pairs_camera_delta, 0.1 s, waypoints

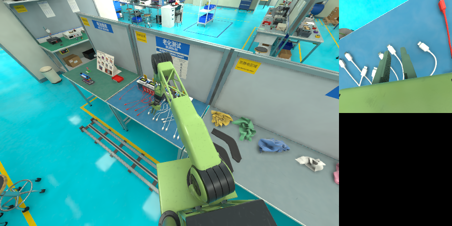R -192 13 1288, -36 82 45, -71 -55 43, 26. Base. Head -10 52. Camera 1088, 0 -62 -79

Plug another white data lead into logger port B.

position x=+44 y=+30 z=-6 rotation rx=+0.8 ry=-14.1 rz=-19.0 grip=+1 | base forward=+0 left=+0 turn_left=+0.0 | head pan=-0.3 tilt=+0.0
